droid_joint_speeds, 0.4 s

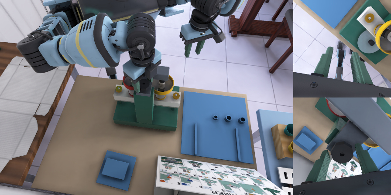R joints 144 16 -83 80 109 -106 -136, 521 -59 353, 0 0 -100, -39 92 0, 50. L joints 150 39 -87 105 116 -103 68, 452 166 344, 0 0 -100, -4 -100 0, 35. Torso joints 330. Base. Camera 859 -180 871, -47 18 -86, 38 93 -1

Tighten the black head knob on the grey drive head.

[0.00, 0.00, 0.00, 0.00, 0.00, 0.00, 0.00, 0.89, 0.00, 0.00, 0.00, 0.00, 0.00, 0.00, 0.00, 0.68, 0.000, 0.000, 0.000, 0.000]
